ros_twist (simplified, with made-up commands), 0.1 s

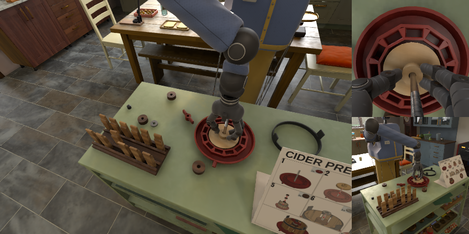R 722 21 61, 1 2 -100, 0 100 2, 31, tips 0 -26 176, 15 27 178, -15 28 178. Camera 1145 64 652, -55 -34 -77, -43 90 -9

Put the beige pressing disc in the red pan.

twist: {linear: {x: 0.000, y: 0.000, z: 0.000}, angular: {x: 0.00, y: 0.00, z: 0.00}}
gripper: {position: 0.034}
thumb: {thumb_x: 0.000, thumb_y: 0.000, thumb_z: 0.000}
index: {index_x: 0.000, index_y: 0.000, index_z: 0.000}
middle: {middle_x: 0.000, middle_y: 0.000, middle_z: 0.000}
